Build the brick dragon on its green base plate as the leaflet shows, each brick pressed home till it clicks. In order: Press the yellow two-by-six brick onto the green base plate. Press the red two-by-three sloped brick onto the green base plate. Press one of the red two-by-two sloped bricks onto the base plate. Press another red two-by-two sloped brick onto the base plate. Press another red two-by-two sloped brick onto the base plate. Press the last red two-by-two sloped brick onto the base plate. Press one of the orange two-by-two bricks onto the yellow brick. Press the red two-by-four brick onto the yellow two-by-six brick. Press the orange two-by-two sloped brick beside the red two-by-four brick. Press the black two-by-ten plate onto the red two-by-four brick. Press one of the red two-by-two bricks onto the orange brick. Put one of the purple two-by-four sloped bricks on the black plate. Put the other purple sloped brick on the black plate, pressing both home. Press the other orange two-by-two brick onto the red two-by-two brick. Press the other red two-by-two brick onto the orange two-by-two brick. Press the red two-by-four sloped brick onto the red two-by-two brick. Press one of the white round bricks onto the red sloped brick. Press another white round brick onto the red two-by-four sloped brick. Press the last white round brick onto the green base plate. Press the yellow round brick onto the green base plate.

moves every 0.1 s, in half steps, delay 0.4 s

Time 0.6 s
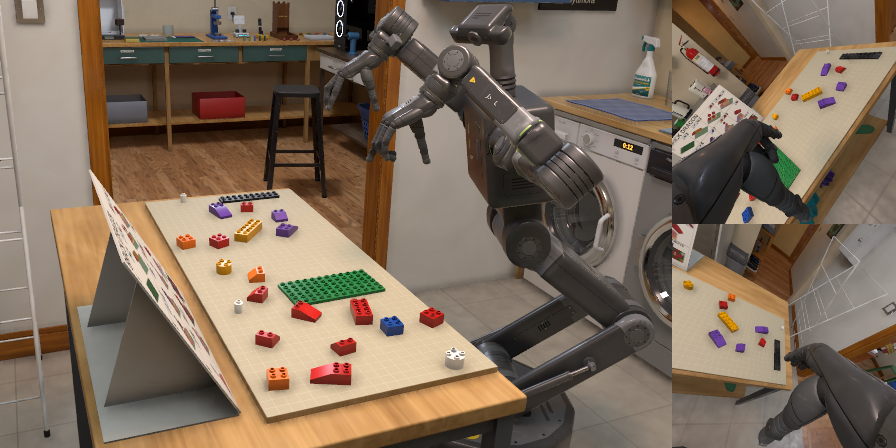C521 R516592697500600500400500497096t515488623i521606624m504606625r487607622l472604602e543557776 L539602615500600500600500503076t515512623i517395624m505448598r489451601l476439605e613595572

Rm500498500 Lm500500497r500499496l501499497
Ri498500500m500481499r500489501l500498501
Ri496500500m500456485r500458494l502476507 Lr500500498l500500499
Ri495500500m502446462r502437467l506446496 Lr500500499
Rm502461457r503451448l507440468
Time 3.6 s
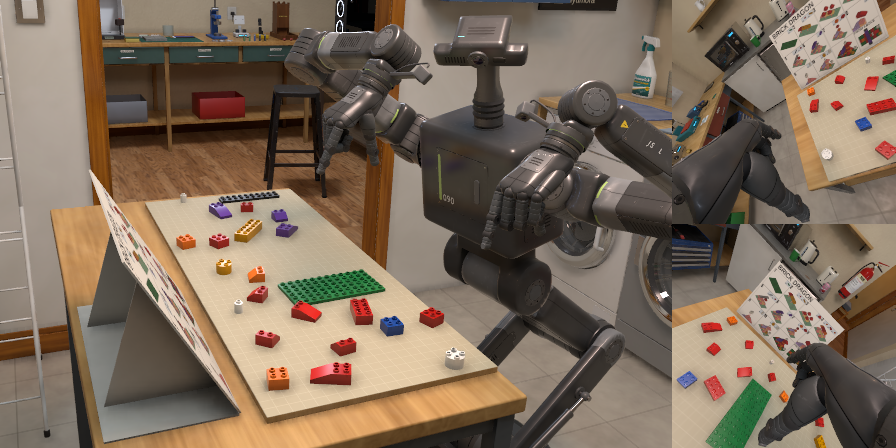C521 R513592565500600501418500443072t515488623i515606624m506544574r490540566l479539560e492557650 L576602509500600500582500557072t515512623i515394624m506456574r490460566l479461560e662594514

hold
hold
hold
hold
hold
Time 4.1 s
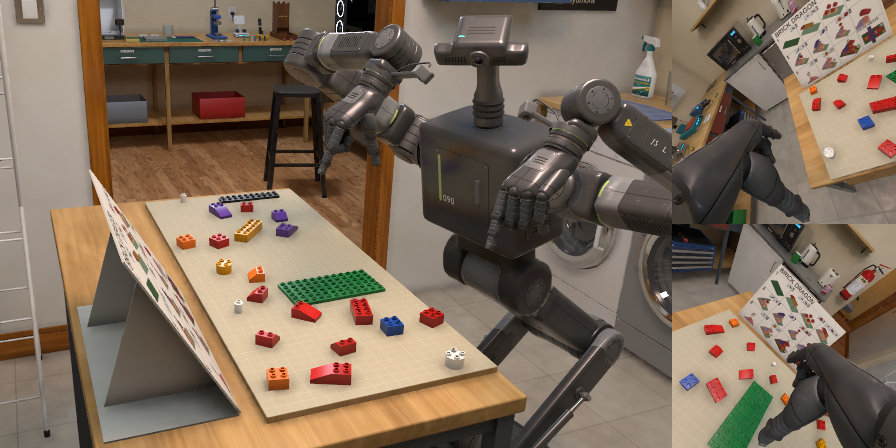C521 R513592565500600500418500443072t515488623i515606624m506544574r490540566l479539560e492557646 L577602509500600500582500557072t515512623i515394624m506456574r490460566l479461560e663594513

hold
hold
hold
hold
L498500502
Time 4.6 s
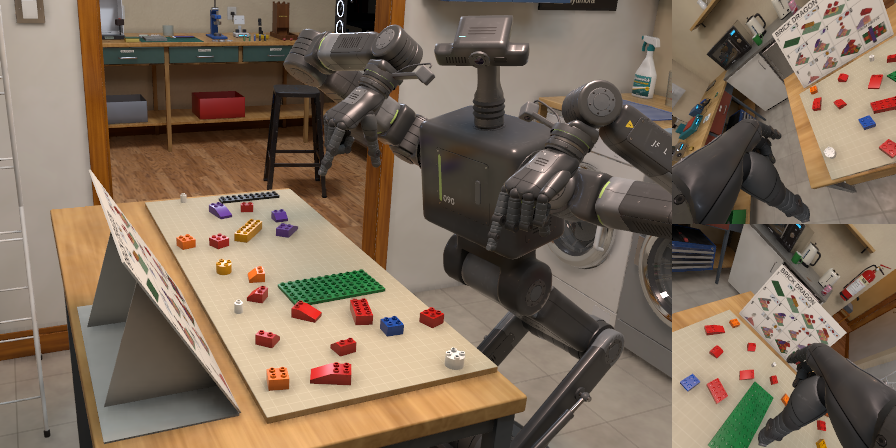C521 R513592564500600500418500443072t515488623i515606624m506544574r490540566l479539560e492557646 L577602509500600500582500557072t515512623i515394624m506456574r490460566l479461560e663595513

L496502499502498502500
L495508497
L495510493505496503500e500514498
L493514493505496503500e502518498
L488514492505496505500e497518496
L484520493505498505500e492524491
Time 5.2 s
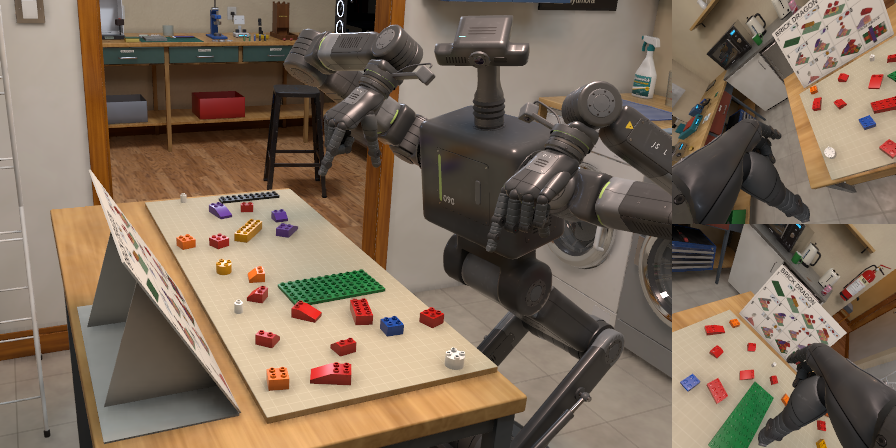C521 R513592564500600500418500443072t515488623i515606624m506544574r490540566l479539560e492557646 L577602508500600501582500558072t515512623i515394624m506456574r490460566l479461560e663595513

L481522493507498505500e490524492
L477524494507496505500e486524488
L473526495507498503500e486526488
Re502496502 L469526495505498503500e481522487
L465528500507500503500e481520485
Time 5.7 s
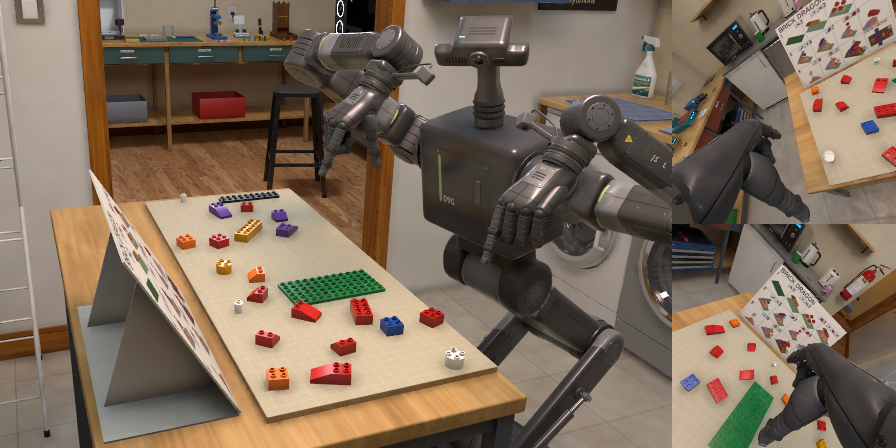C521 R513592564500600500418500443072t515488623i515606624m506544574r490540566l479539560e492557646 L574607506496600505580500560072t515512623i515394624m506456574r490460566l479461560e663599512

L460528503505500503500e477518484
L458528503505502503500e475514486
L457528508e475510486
L455528510502504502500e473506486
L455526512500504500500e473498486
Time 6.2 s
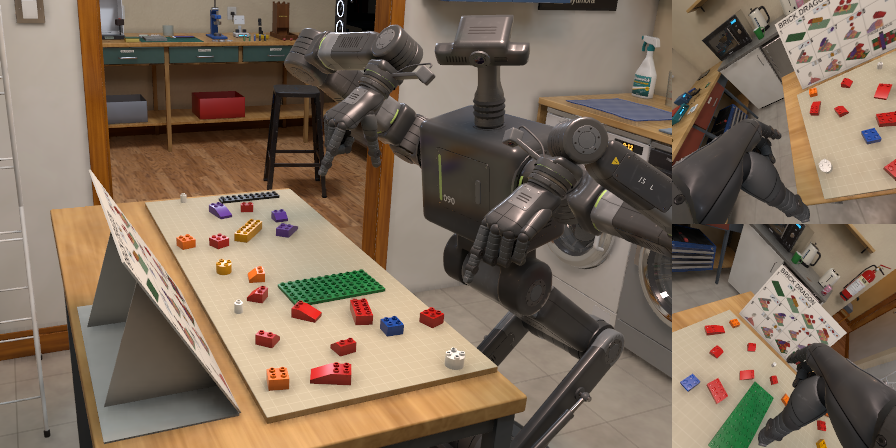C521 R513593564500600500418500443072t515488623i515606624m506544574r490540566l479539560e492557646 L567615505493599512579498561072t515512623i515394624m506456574r490460566l479461560e657606508

L453524512498504500500e467498486
L456522514496504499500e467494486
L458522516495506497500e471490487
L462518515495506497500e470484489
L466516512493504497500e474482490
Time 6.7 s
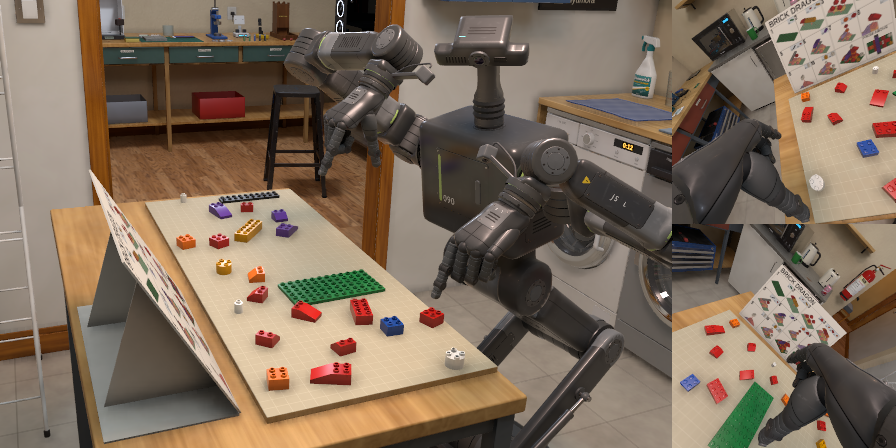C521 R513592564500600500418500443072t515488623i515606624m506544574r490540566l479539560e492557646 L556621506492599514581498559072t515512623i515394624m506456574r490460566l479461560e650608505

L470516511493504497500e474480492
L473514509491504497500e477482494
L477512508491504495500e479482494
L481510505491502497500e479482496
L485506505493502497500e483482497
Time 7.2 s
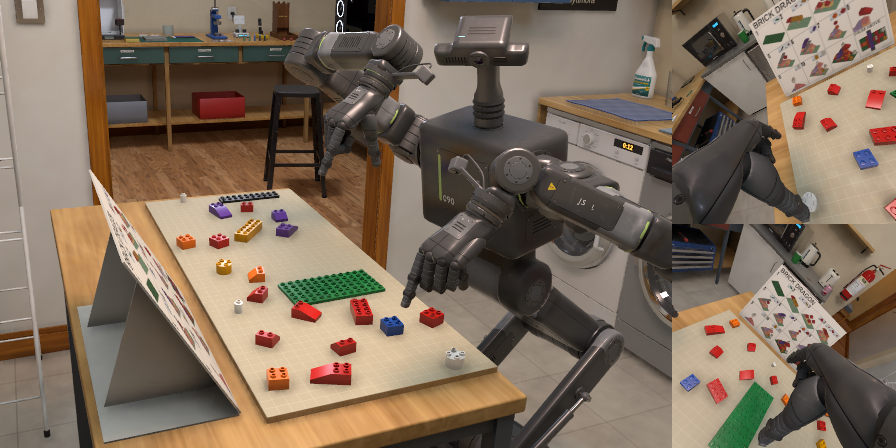C521 R513592564500600500418500443072t515488623i515606624m506544574r490540566l479539560e492557646 L546627508495599511583498556072t515512623i515394624m506456574r490460566l479461560e642605502

L488506502493500497500e487484498
L490502502493500497500e489484498
L494502503494502499500e494484501
L496502503496502499500
hold
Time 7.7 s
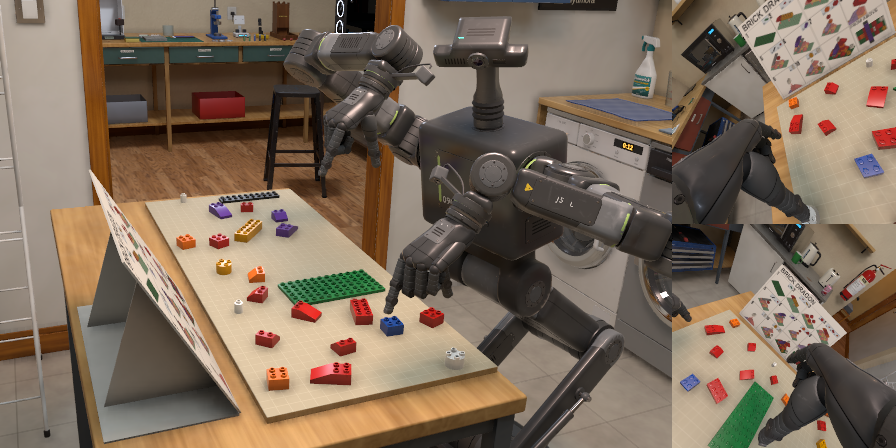C521 R513593564500600500418500443072t515488623i515606624m506544574r490540566l479539560e492557646 L541631509499600504585499553072t515512623i515394624m506456574r490460566l479461560e636599500

hold
L500498502
hold
hold
hold
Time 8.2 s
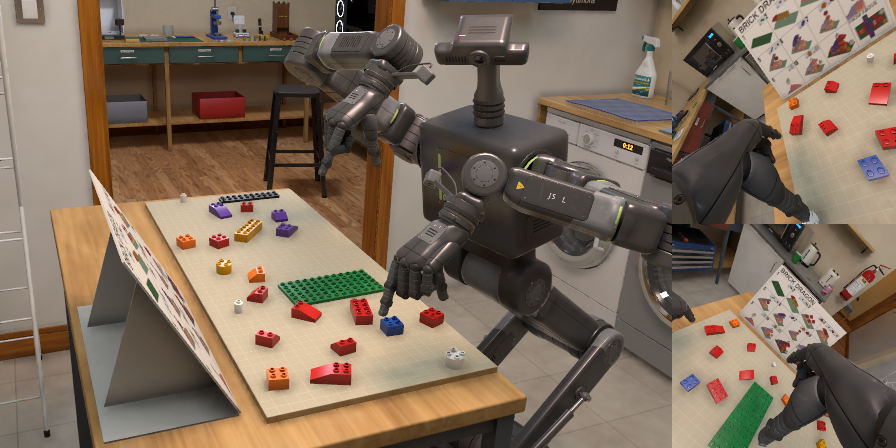C521 R513592564500600500418500443072t515488623i515606624m506544574r490540566l479539560e492557646 L539632509500600500585500553072t515512623i515394624m506456574r490460566l479461560e635597500

hold
L501494506
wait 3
R494498513t500502501i500498501
R484500527500502500500t500507502i500493502
R468514550500508500500t500512501i500488501
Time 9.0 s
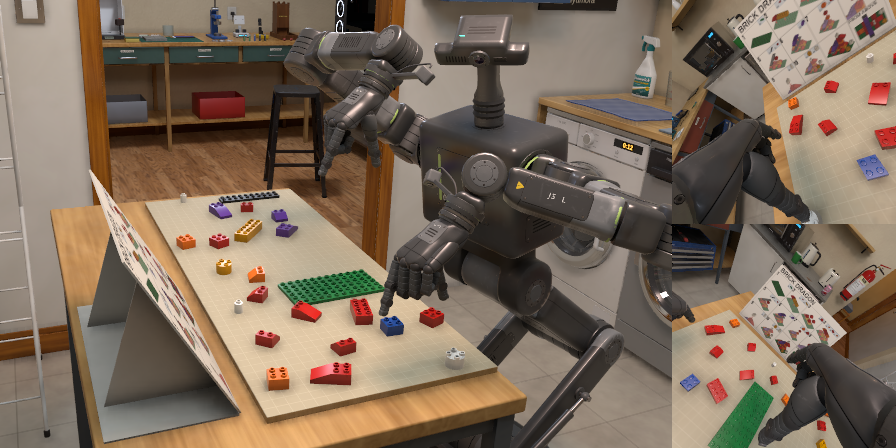C521 R513592564500600500418500443072t515488623i515606624m506544574r490540566l479539560e492557646 L539631509500600500585500553072t515512623i515394624m506456574r490460566l479461560e635597500

R455530569500514500500t500513500i500489500
R444548585500520500500t500509500i500492498
R438556594500526500500i499491489
R436562599500530500500i500488483
R438560596500532500500t500500497i501490485
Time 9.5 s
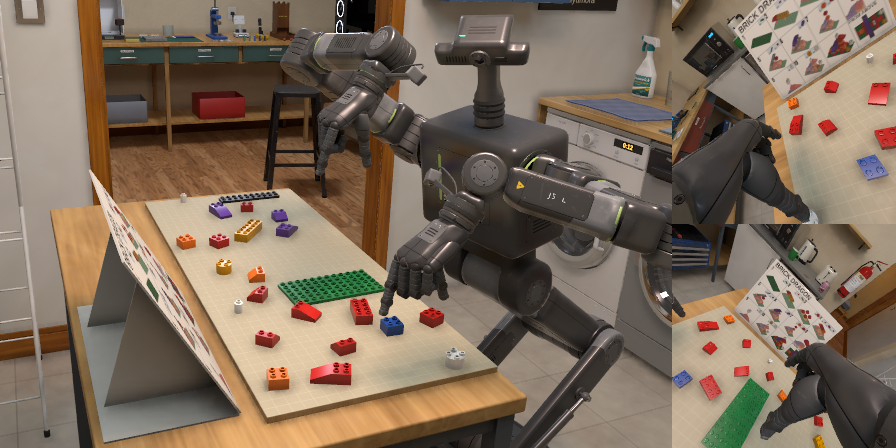C521 R509594570500600500416500445058t515496625i515594626m506544574r490540566l479539560e490558650 L539631509500600500585500553072t515512623i515394624m506456574r490460566l479461560e635597500

R439562594502532500500t500505492i502491492
R439560592500534500500t501511484i502490498
R439560594500536500500t501510484i501495500
R439558594500536500500t500510489i500496500e496542578
R439560594502536500500t501509496i500498500e500542579
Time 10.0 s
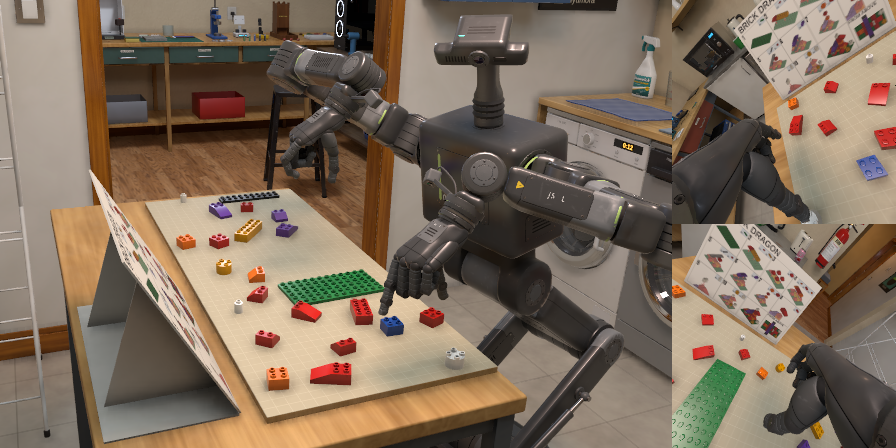C521 R493609593500600500406500466041t515505624i516577608m506544574r490540566l479539560e481566670 L539631509500600500585500553072t515512623i515394624m506456574r490460566l479461560e635597500

R439560592502534502500t500506500e503546577
R438562594500534502500t500503499i501493498m500500499r500500499l500500499e508552582
R438562594500532500500t500498500i500499500m501500500r499500500l501500500
R439564594500530500500t501503500m500500501r499500500
R443566589502526500500t501506499i501496499m500500499r500500499l500500499
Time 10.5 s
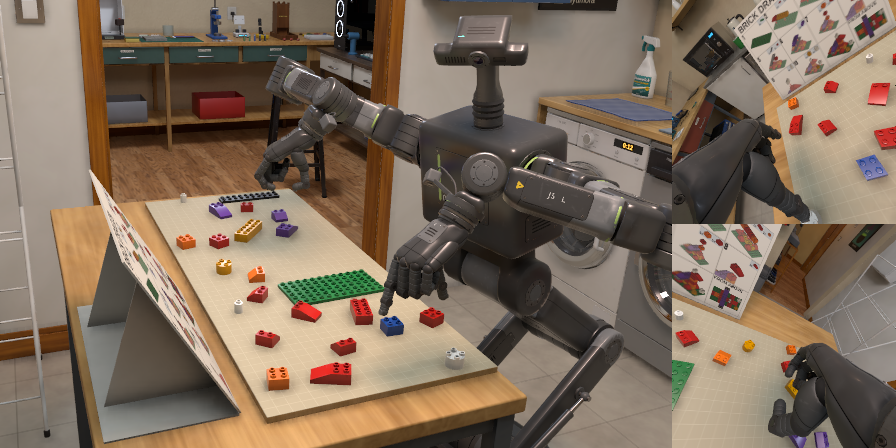C521 R477626618500600500400500499019t517522607i517568608m506544574r490540566l479539560e478580694 L539631509500600500585500553072t515512623i515394624m506456574r490460566l479461560e635598500

R450562576500520502500t500501500i500501501m499500500r501500500l500499500
R462556560500516502500t500501500l500499500
R476542539i499504501m500500501l500500501
R488530522
R495514507500502500500
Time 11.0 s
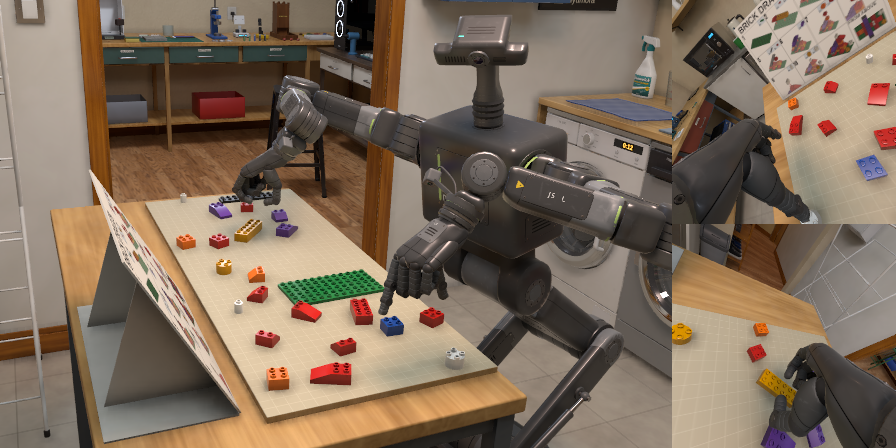C521 R462642640501600500403501523012t517526606i518564607m506544574r490540565l479539559e483593713 L539631510500600500585500553072t515512623i515394624m506456574r490460566l479461560e635597500

R500504502
hold
hold
hold
hold
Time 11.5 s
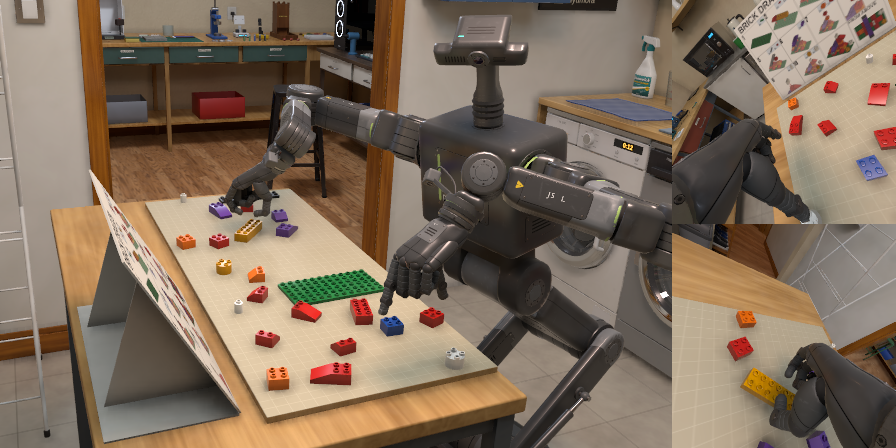C521 R458649645500600500404501527014t517526607i517568608m506544574r491540566l478539560e486597717 L539631510500600500585500553072t515512623i515394624m506456574r490460566l479461560e635597500

R502496502
hold
R502496502
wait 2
R502516500
R504534497500500502500
R504540497
R502530500t500503500i500497500
R502516502t500505500i500495500
R502506502i501495500
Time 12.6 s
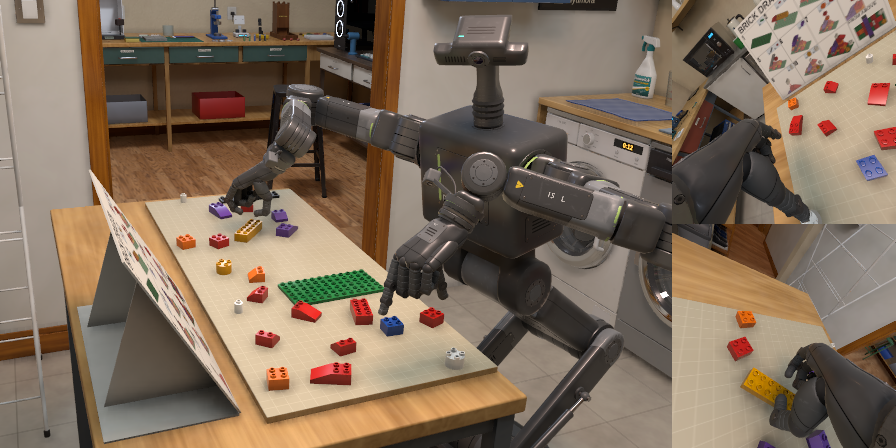C521 R458651645500600500404500527014t517526607i517568608m506544574r491540566l478539560e485598717 L539631510500600500585500553072t515512623i515394624m506456574r490460566l479461560e635597500

Ri501495500
Ri500499500
R502500500t500498499i500498499l500500499
R502498500t501501498i501496498m500500498r499500498l500500498
R502496500t501505497i501493497m500500497r500500497l501500497
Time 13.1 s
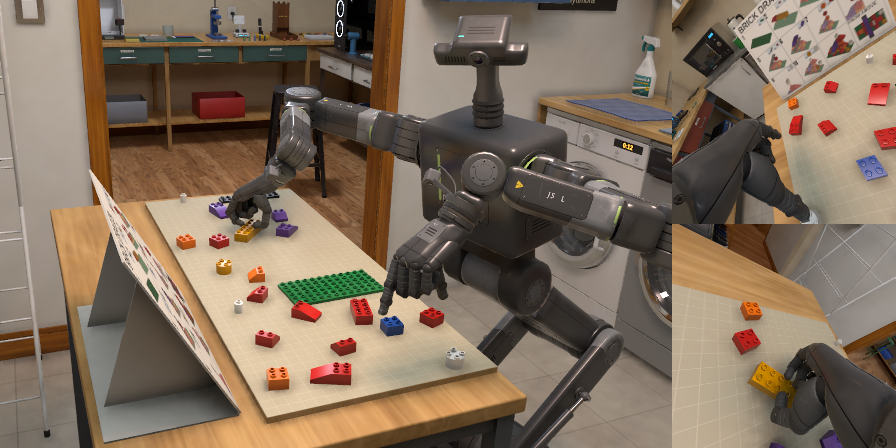C521 R458656645499600500404499527008t517531607i518564608m506544574r491540566l478539560e485599716 L539631510500600500585500553072t515512623i515394624m506456574r490460566l479461560e635597500

R502490502m500500497r500500497
R504482499t500505498i500494498m500500497r500500497l501501497e500488500
R507470493500502500500t500502499i501496499m500500497r500500497
R521460472500508500500m500500497r500500497l500500498
R538454451500514500500m500500497r500501497l500500498
R556462425500522500500m500500497e454456390
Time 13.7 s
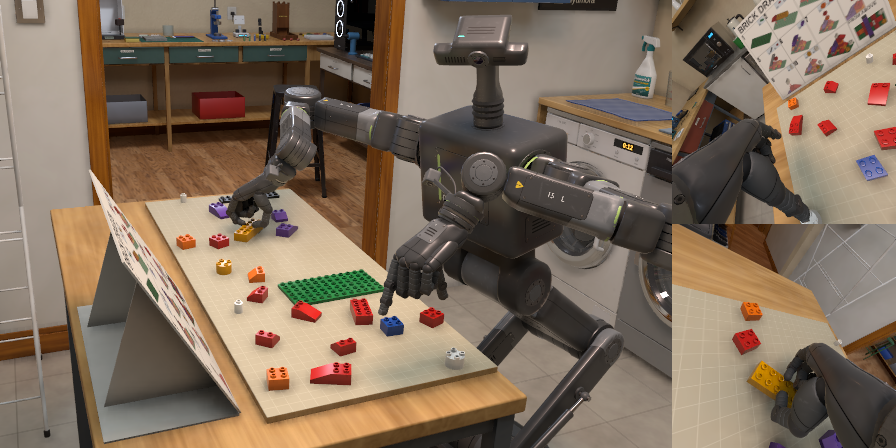C521 R459655644500600500404500527007t518531606i518562607m506544571r490540562l479539556e485598716 L539631510500600500585500553072t515512623i515394624m506456574r490460566l479461560e635597500

R566474411500528500500e455436362
R570484404500534500500t500503499i501495498m500501498r499501499l500501499e472420342
R571488406500536500500t500503498m500501498r499501498e492410341
R567490409500538498500t500504498i501494497m500501498l500501498e513414345
R567490411500538498500t500505497i501493496r500501498e532418350
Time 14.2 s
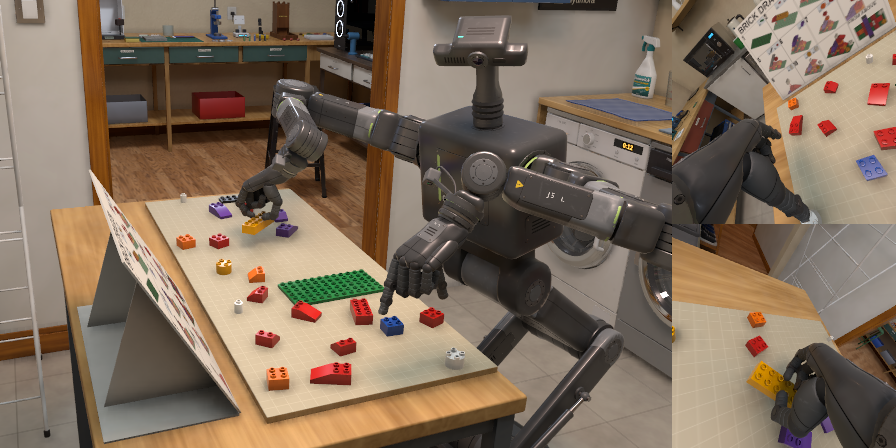C521 R468647631500600500408500540007t518531606i518562608m506544566r490541559l479540554e477589697 L539631510500600500585500553072t515512623i515394624m506456574r490460566l479461560e635597500

R567492411500538500500t500506497i501492496m500500499l500501499e547428354
R567492411500538500500r500501499e549454365
R567492409498536500500t500508496i501491496m500500499e545482378
R567494409498536498500
R569498409498532498500
